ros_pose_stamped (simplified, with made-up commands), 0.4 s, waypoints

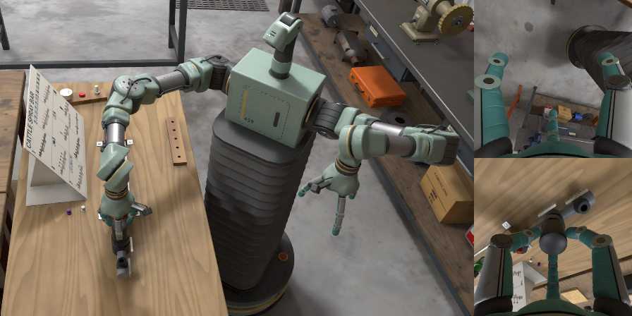R 627 -187 1026, 0 0 -100, 93 -38 0, 45, tips 0 -31 147, 27 16 147, -26 15 147. L 380 328 1214, 0 0 -100, 0 -100 0, 142, tips 0 82 147, 71 -41 147, -71 -41 147. Base. Camera 1261 363 2154, -67 -24 -70, -46 88 13
right_pose: {position: {x: 0.6270, y: -0.1872, z: 1.0260}, orientation: {x: -0.830, y: -0.558, z: 0.002, w: 0.001}}
right_gripper: {position: 0.0454}
right_thumb: {thumb_x: 0.0000, thumb_y: -0.0313, thumb_z: 0.1468}
right_index: {index_x: 0.0269, index_y: 0.0158, index_z: 0.1470}
right_middle: {middle_x: -0.0257, middle_y: 0.0148, middle_z: 0.1469}
left_pose: {position: {x: 0.3804, y: 0.3275, z: 1.2142}, orientation: {x: 1.000, y: 0.001, z: -0.001, w: 0.000}}
left_gripper: {position: 0.1421}
left_thumb: {thumb_x: 0.0000, thumb_y: 0.0820, thumb_z: 0.1466}
left_index: {index_x: 0.0711, index_y: -0.0410, index_z: 0.1465}
left_middle: {middle_x: -0.0711, middle_y: -0.0410, middle_z: 0.1465}
base: {forward: 0.0000, left: 0.0000, turn_left: 0.000}

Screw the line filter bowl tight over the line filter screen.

right_pose: {position: {x: 0.6269, y: -0.1876, z: 1.0268}, orientation: {x: -0.830, y: -0.557, z: 0.002, w: 0.001}}
right_gripper: {position: 0.0239}
right_thumb: {thumb_x: 0.0000, thumb_y: -0.0151, thumb_z: 0.1414}
right_index: {index_x: 0.0074, index_y: 0.0046, index_z: 0.1386}
right_middle: {middle_x: -0.0058, middle_y: 0.0036, middle_z: 0.1377}
left_pose: {position: {x: 0.3804, y: 0.3275, z: 1.2144}, orientation: {x: 1.000, y: 0.001, z: -0.001, w: 0.000}}
base: {forward: 0.0001, left: 0.0000, turn_left: 0.000}
